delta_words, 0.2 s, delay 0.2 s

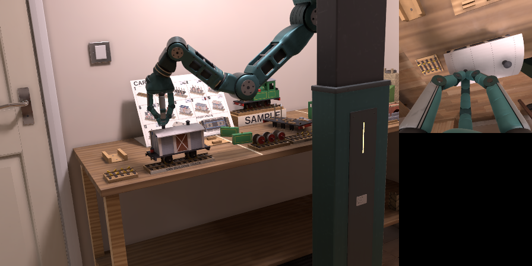R -142 269 1328, -1 100 0, 94 0 -34, 0, tips 0 -8 153, 7 4 153, -6 4 153. Base. Camera 436, -2 24 97, 100 7 0

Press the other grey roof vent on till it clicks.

R right 1 down 9 tipaway 0t500504498i494496496m507496496 B500500500
